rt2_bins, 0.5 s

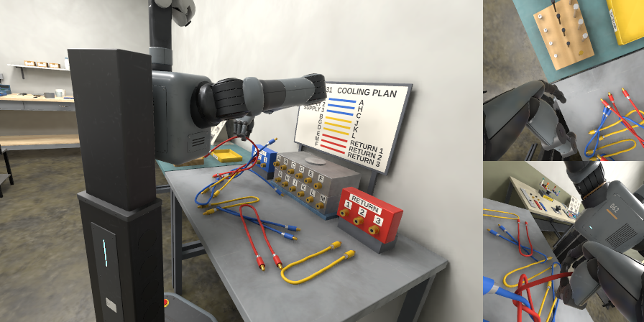R 394 -116 1055, -13 0 -99, -99 1 13, 0, tips 18 36 106, 24 52 107, 6 45 63, -14 43 57. L 413 243 1055, -27 -81 -51, -10 -51 86, 41, tips 17 -8 118, 27 -87 123, 6 -44 75, -13 -40 67. Base. Camera -492 -557 1279, 85 43 -30, 47 -88 8

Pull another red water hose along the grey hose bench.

0 121 92 125 129 107 159 255 128 128 128 128 128 128 128 128 128 128 128 128 125 114 125 153 153 191 195 128 121 125 127 138 120 128 128 128 128 128 128 128 128 128
